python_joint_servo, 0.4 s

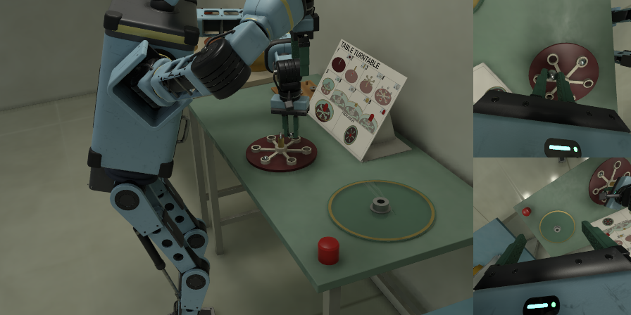R joints 145 57 -94 103 -63 112 -129, 396 -318 463, 0 0 -100, 0 100 0, 110. L joints 103 6 -100 93 -95 79 -26, 413 -42 122, 1 -1 -100, -92 40 -1, 20. Torso joints 477. Base. Camera 169 -1629 976, 4 86 -50, 99 -8 -7
right.servo_j([2.525, 1.002, -1.632, 1.800, -1.093, 1.960, -2.259])
right.gripper.move(0.110)
left.servo_j([1.794, 0.111, -1.752, 1.625, -1.661, 1.380, -0.454])
left.gripper.move(0.020)
torso.move(0.477)
base.move(0.000, 0.000, 0.000)

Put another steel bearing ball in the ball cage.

left.servo_j([1.730, 0.094, -1.792, 1.577, -1.706, 1.334, -0.471])
left.gripper.move(0.000)
